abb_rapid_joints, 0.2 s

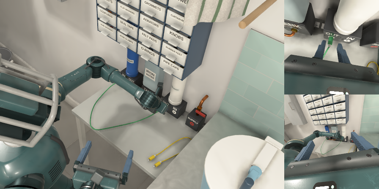R joints 65 35 6 130 -77 81 14, 313 -132 454, 32 94 -7, 95 -32 4, 110. L joints 81 52 -86 97 -135 88 91, 574 362 64, 45 45 -77, 70 -71 -1, 34. Torso joints 255. Base. Camera 316 -580 1149, 11 68 -72, 99 -9 7
T_ROB_R: MoveAbsJ [65.2,34.7,6.1,129.6,-76.5,81.3,14.3], vmax, fine, tool0;
T_ROB_R: g_MoveTo 110.0;
T_ROB_L: MoveAbsJ [81.2,52.3,-86.3,96.7,-135.4,87.8,90.6], vmax, fine, tool0;
T_ROB_L: g_MoveTo 34.3;
Set_torso [254.5];
Set_base [0.0,0.0,0.0];

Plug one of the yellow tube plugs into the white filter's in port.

T_ROB_L: MoveAbsJ [82.4,50.5,-85.5,99.9,-134.5,92.7,92.9], vmax, fine, tool0;
